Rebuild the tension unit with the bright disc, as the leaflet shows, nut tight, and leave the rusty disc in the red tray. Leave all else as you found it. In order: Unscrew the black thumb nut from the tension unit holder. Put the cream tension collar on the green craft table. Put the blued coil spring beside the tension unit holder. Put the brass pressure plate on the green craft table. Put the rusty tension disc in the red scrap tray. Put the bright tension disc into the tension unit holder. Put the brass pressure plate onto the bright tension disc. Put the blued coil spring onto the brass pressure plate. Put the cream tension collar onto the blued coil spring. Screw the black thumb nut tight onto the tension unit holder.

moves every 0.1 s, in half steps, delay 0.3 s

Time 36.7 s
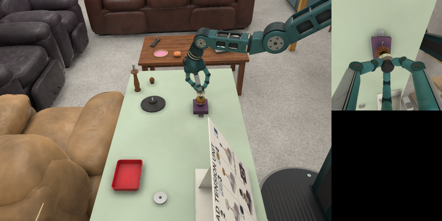C541 R523681495520597488583476450026t500480652i519511652m480511652e589615471

R500498500499506498500t500499500i501500500m500500499
R500498500500512500500t500499500m499500500
R500498500500520500500t500498500i501501500m499501500
R503498501500548500500t500498500i501501500m499501500
R504498502500584500500t500496500i503501500m497502500
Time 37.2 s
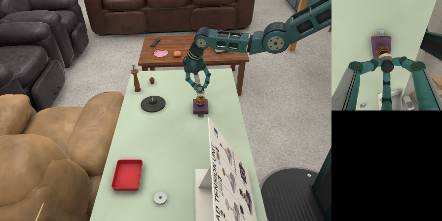C541 R523681495520597487582476448029t500479653i520512652m479512652e588615471

R506500501502606499500t500497500
R503500501501612497500t500497500m499501500
R503500501500612500500t500498500i500500499
R503500501500612500500i499500500
R504500499500614500500t500499500
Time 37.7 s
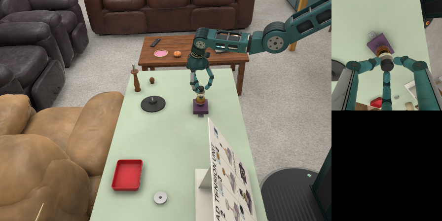C541 R524681495508597477533476409036t500475653i523513652m476514652e588614471

R503498498500614500500
R503498498501612497500
R501498497499612498500
R502498496500612500500i501500500
R502500496500612500500
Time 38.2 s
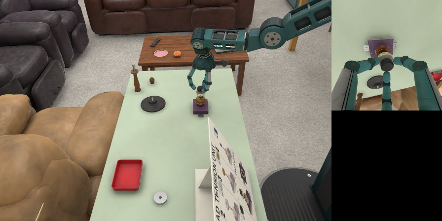C541 R524681495482597483431476432037t500473653i523513652m476514652e583609472

R501498497500610500500
R501498497500610500500
R499498498500612500500
R499500498500612500500
R497498499498612501500
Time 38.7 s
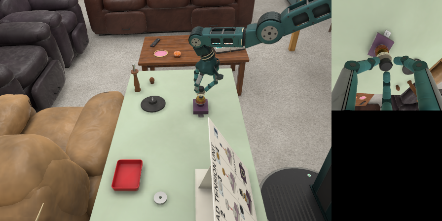C541 R524680494476597507406475524038t500473653i523514652m476514652e582606474

R499500498498612501500
R498500501500612500500
R498500501500612500500
R496498501498614501500
R497500499498612501500
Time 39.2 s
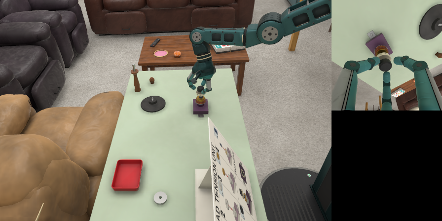C541 R524680494494597524473475593038t500473653i524514652m476514652e583607474

R497500499500578500500
R500500500500534500500
hold
R500500500501500502500
hold
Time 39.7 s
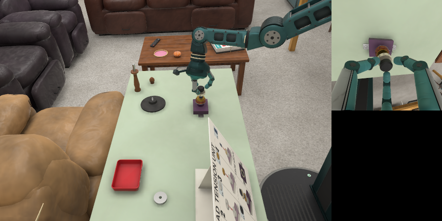C541 R523680494512597521545476586038t500473653i524514652m476514652e586611474

hold
R501502502500496500500t500502500i499499500
R503502501500494500500t500506500i496497500m504498500
R503500501500492500500
R500500500500490500500t500506500i496497500m504498500
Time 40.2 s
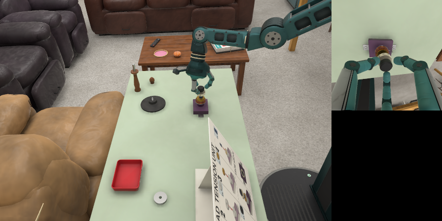C541 R523680494511597522546476586038t500473653i524514652m476514652e586611474

R500500500500482500500t500500499i495497500m502499500
R503500501500470500500m500500499
R504500502500438500500t500499499i498499500
R503500501500408500500t500508498i495497497m506496497
R504500499499392498500t500513496i491495495m511494496
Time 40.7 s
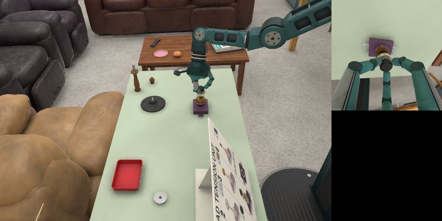C541 R524680494508597523532476592030t500476653i518511653m479512653e586611474

R506500501501390497500t500516495i488492493m515491494
R507500503502390499500t500516494i486492493m516491493
R505500504500390500500t500516493i486491492m516490492
R504500507499390498500
R503500508502388499500
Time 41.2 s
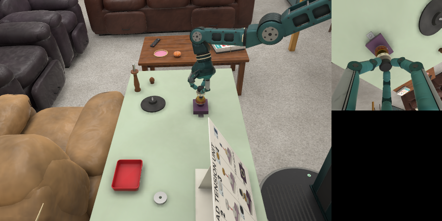C541 R524680494486597520445475580026t500478653i517510652m481511652e583607474

R503500508502388499500
R501500509502390499500
R499500510503390501500
R497500509501390502500
R497500509501388502500t500515494i486491492m515490492
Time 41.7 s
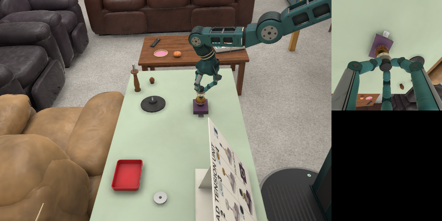C541 R524680494476597498403476494026t500478653i517510652m481511652e582605473

R494500509501388502500i486491492m515489492
R494502509501390502500i486491493m515489492
R493500507502390503500i486491493m515489492
R492500506502390503500i486491493m515489492
R491502504502388503500i486491492m515489492
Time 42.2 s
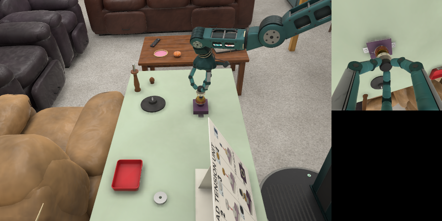C541 R524680494490597477454475415026t500478653i517510652m481511652e584609472

R491502504499388503500i487491492m515489492
R491500501499388503500i487491492m515489491
R491496501499388503500i487491493m516488492
R492492498499396503500i488491493m516488491
R493492500499434503500i488491493m516488491
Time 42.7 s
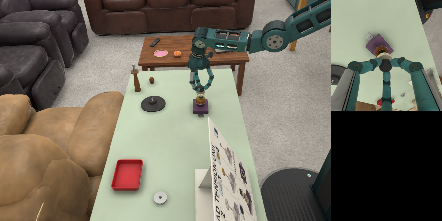C541 R524680494511597478540475412026t500478653i516509652m480511652e587613471

Ri488491493m516488491
Ri488491493m516488491
Ri488491493m516488491
Rt500514494i489492494m515488492
R497490499t500513495i490493495m513488493
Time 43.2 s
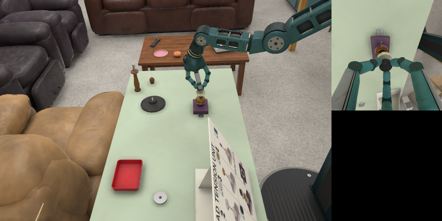C541 R524679495522597488583475450025t500478653i516509651m480511652e588615471

R501484502t500512495i491493495m512489493
R522488507501512502500i492494496m512489493
R548502511502522503500t500509497i497497499m508492496
R567522511502530503500t500509496i497496498m508491495
R573544509500534500500t500510496i495495498m509491495
R571566506499534498500t500511495i493494496m510490494
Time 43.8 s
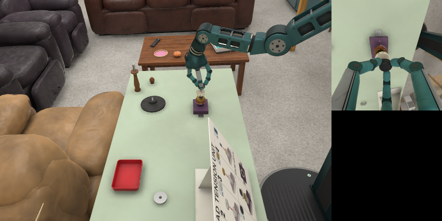C541 R528677496519597487579477443026t500478653i516510652m480511652e594621471

R563580504499530498500t500510496i495495497m509491495
R553586501499524498500t500508497i497497498m507492496
R542580498498520497500i497497499m507492496
R525566498i497497499m507492496
R507546500500504500500t500509496i496496498m508492495
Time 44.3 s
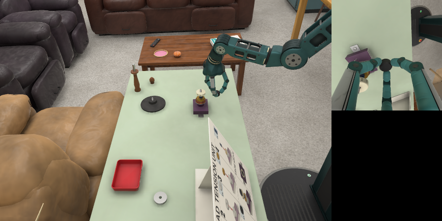C541 R544692497515597482562477425026t500478653i517510652m480511652e606631469

R500528500i496496498m508492496
R497516499i497496498m508492496
Rt500508497i497496498m508492496
R500502500i497496498m508492496
Rt500509497i496495498m509491496
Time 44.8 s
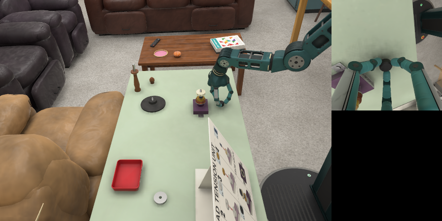C541 R549706497514597480556475421027t500478653i517510652m480512652e610633468

Ri496495498m509491496
Rt500507497i496496498m507493496
Rt500502499i499499499m502498499
R502500499t500499500i501500500m499500500
R500498500t500498500i501501500
R500496500t500498500i502501500m499501500
R500486500t500498500i503502500m498501500
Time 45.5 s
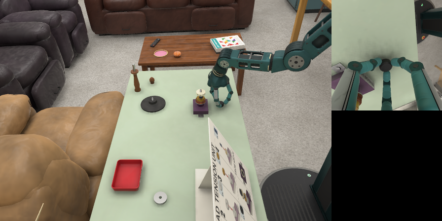C541 R549706497514597480556476421028t500477653i518510652m479512652e610633468

R497470499t500494500i506504500m495503500
R486444497505498504500t500490499i511506500m490506500
R470422494510494508500t500490499i510506500
R456410491514492510500m495503500
R444408492515492512500
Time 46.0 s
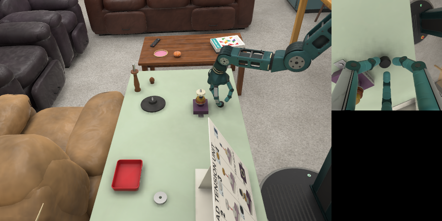C541 R547699497513597482557478421041t500470653i524514652m474515652e610633467

R434422491515494512500
R427440491514494510500
R431472493513494508500
R442500495510494508500
R466526496
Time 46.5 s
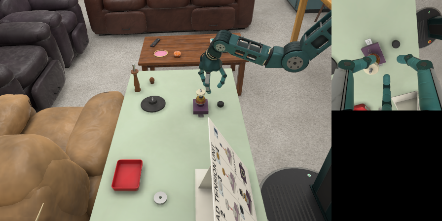C541 R534680495504600494563493422055t500464652i531518652m469518652e606631465

R489540498
R500538500
R503528501
R500514500
hold
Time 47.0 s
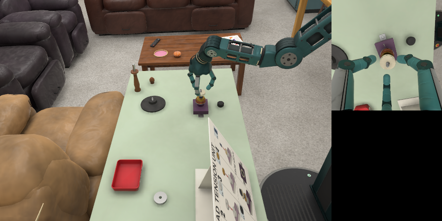C541 R524684494501600500566499424055t500464652i531518652m469518652e599627464

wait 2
Rt500502500i498499500m502499500
Rt500504500i496498500m504498500
hold
Rt500504500i496498500m504498500
Rt500504500i496498500m504498500
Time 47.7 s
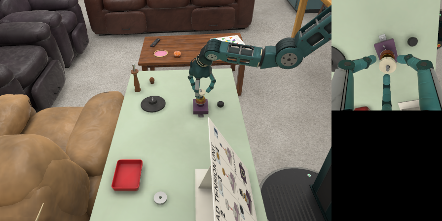C541 R524686494500600500565500424053t500465652i530517652m470517652e599627464

Rt500504500i496498500m504498500
Rt500504500i496498500m504498500
Rt500504500i496498500m504498500
Rt500504500i501500500m499500500
Rt500504501
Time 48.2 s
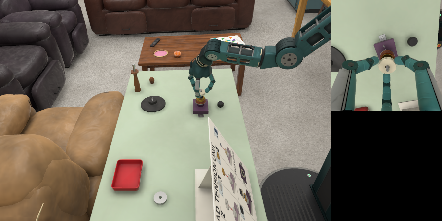C541 R524686494500600500565500424040t500472652i525514652m475514652e599627464

Rt500500499i497498499m503498499
Rt500502498i492495497m508495497
Rt500505497i487493495m513493495
Rt500507497i487493495m513493495
R500498500t500507498
R500492500
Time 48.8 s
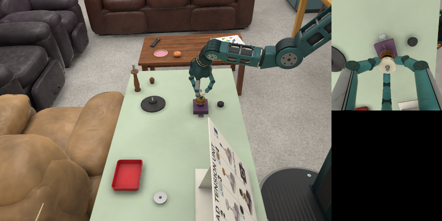C541 R524686494500600500565500424037t500474651i524514652m476514652e599627464

R500482500
R500468500
R503460498
R520466494501502502500
R539482486
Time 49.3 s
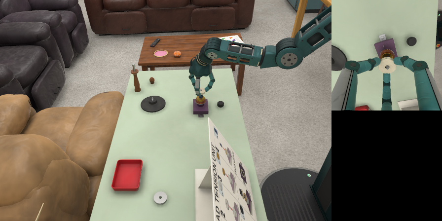C541 R524682494500600500565500424036t500475651i523513652m477513652e599627464

R553504479503502501500
R559522473
R563542468500498500500
R562558464500496500500
R558568464499494498500
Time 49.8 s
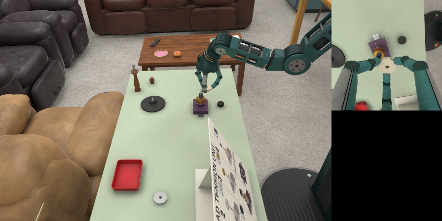C541 R534680490499600502564502424036t500475651i523513652m477513652e609634460

R553572465499494498500
R544572469497494499500
R534568475
R517556486499498498500
R507544496
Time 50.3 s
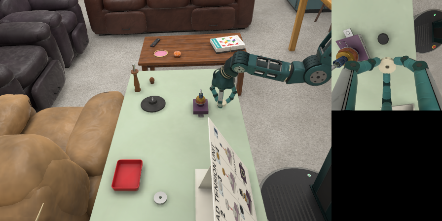C541 R548695482499600501568501426036t500475651i523513652m477513652e623641456

R500528500
R498518501
hold
Ri488494496m512494496
hold
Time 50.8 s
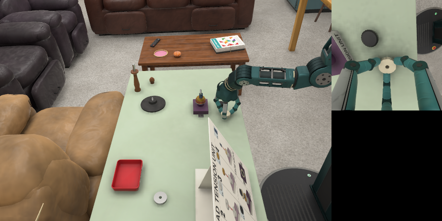C541 R551707479500600500569500427036t500475651i523513652m477513652e628642454

hold
Rt500503499i494497498m506497498
R500500500t500501500i500500499m500500499
R500498500t500499500i501500500m499500500
R500496500t500498500i501501500m499501500
R500484500t500497500i501501500m499501500
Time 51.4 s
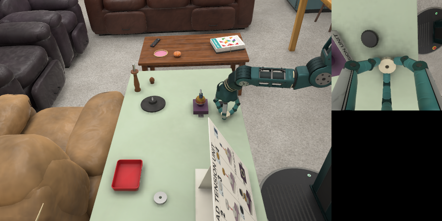C541 R551708479500600500569500427036t500475652i523513652m477514652e627642454

R498472501t500497500i502501500m498501500
R487454509t500497500i503502500m497502500
R473438520501504502500t500497500
R459428529501506502500t500497500
R451426535501506502500
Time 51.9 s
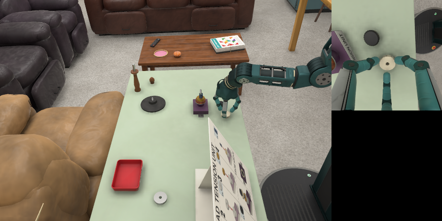C541 R550702480500600500569500427043t500471652i526515652m474515652e627642455

R442424536500506500500
R439430538500506500500t500499501
R437442535
R439458528
R445478522499498498500
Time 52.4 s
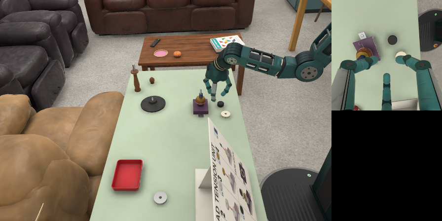C541 R536682489499600501565502424048t500468652i528516653m472516652e612636459

R456498517
R475524509
R492544503500500500500
R500554500
R502550499
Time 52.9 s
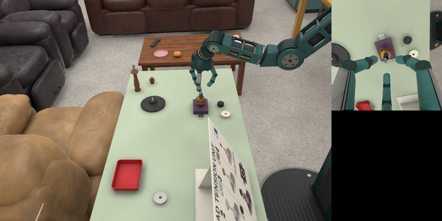C541 R524679495500600500565500424048t500467653i528516653m472516652e599627464

R502538499
R500526500
R500514500
hold
hold
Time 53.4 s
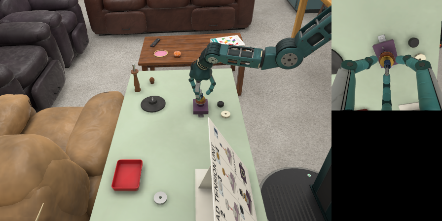C541 R524690494500600500565500424048t500467653i528516653m472516652e599627464

hold
Rt500506500i496497500m504498500
hold
Rt500506500m504498500
Rt500506500i496497500m504498500
Rt500506500i496497500m504498500
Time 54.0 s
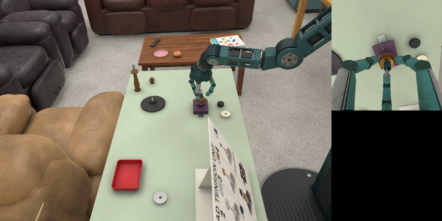C541 R524691494500600500565500424042t500471653i526515653m474515652e599627464

Rt500506500i496497500m504498500
Rt500506500i495497500m504498500
Rt500506500i495497500m504498500
Rt500506500m504498500
Rt500506500i495497500m504498500
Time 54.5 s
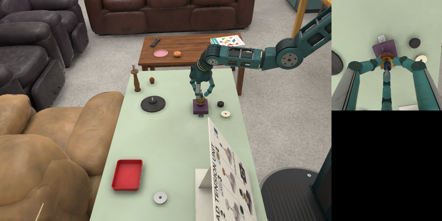C541 R524691494500600500565500424028t500480653i520512653m479512652e599627464

Rt500506500i495497500m504498500
Rt500506500i495497500m504498500
Rt500506500i495497500m504497500
Rt500502499i498499499m501499500
Rt500505497i494497497m505497497
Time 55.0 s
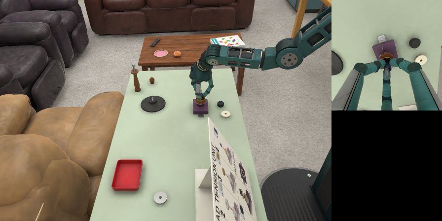C541 R524691495500600500565500424014t500488653i514508653m484509653e599627464

Rt500508495i490494494m510494495
Rt500510494i488493493m512493493
R499500498
R499496498t500509495
R499488498t500506497i493496496m507496496
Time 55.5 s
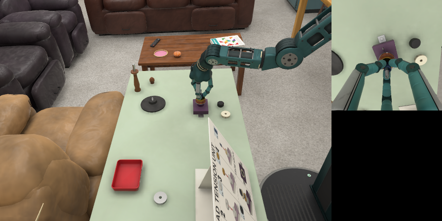C541 R524691495500600500565500424011t500490653i512507653m485509652e599627464

R500474500
R502462499
R502454499
R502450499
R499456488500498500500
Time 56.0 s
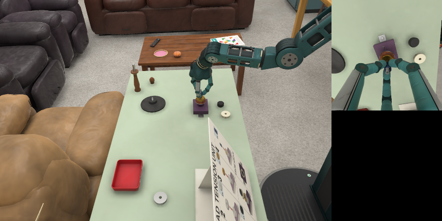C541 R524687494500600500565500424011t500490652i512507652m485509652e599627464

R495472470500494500500
R492494452500490500500
R491514439500486500500
R487536430500484500500
R486552425500484500500
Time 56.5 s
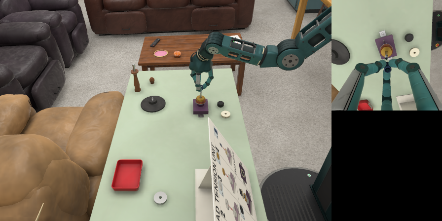C541 R523677489499600500568501427011t500490652i512507652m485509652e599628461

R487562427500484500500
R487570430500484500500i492496496m509495496
R488570438500486500500
R491568446498488501500t500507496i491495495m510494495
R493560464498492501500t500508496i490495494
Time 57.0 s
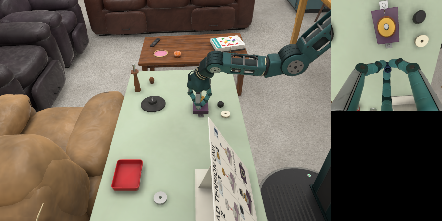C541 R520691470500600501578500438011t500490652i512507652m485509652e599628454

R497548485t500509496i489494494m511493494
R499534498i489495494
R500522500t500507497i491496496m510494495
R500512500t500506498i493497497m508495496
Ri493497497
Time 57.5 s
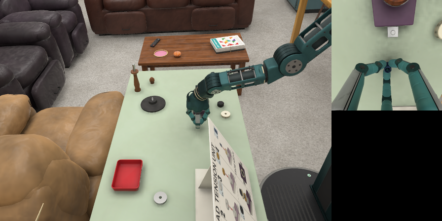C541 R518706462500600500582500442011t500490652i512507652m485509652e594625451

Rt500506497i492497496
Ri492497496
hold
Rt500503499i496498498m504497498
R501498502t500500501i500500501m501500500
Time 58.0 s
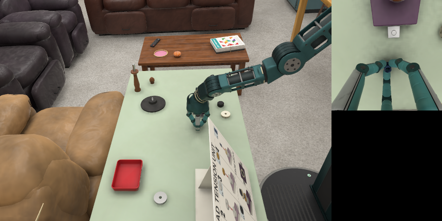C541 R518707462500600500582500442011t500490653i512507652m485509652e594624451

Rt500499500i501501500m499500500
R500498500t500498500i501501500m499501500
R498492501t500498499i502501499m498501499
R497482499t500497500i502501500m498501500
R500470500t500489500i507504500m493504500
R502460499t500484499i511507500m488507500
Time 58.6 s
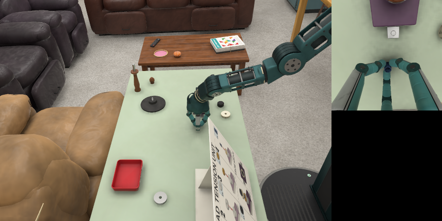C541 R518707462500600500582500442014t500488653i514508653m484509653e594624451

R504450509500502500500t500482499i515509500m485509500
R505442526500506500500i510506500m489506500
R508440545500510500500m495503500
R509436561500512500500m501500500
R512440569499514498500m503498500
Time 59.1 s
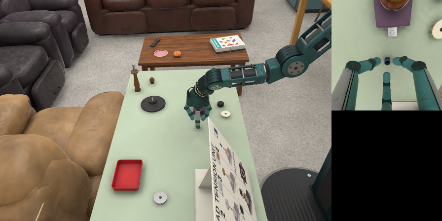C541 R519697463499600500581501441045t500470652i526515652m471517652e599628452

R513444573501516497500
R513454573502518499500
R513466573500516500500
R511484567500514500500
R508502555500512500500
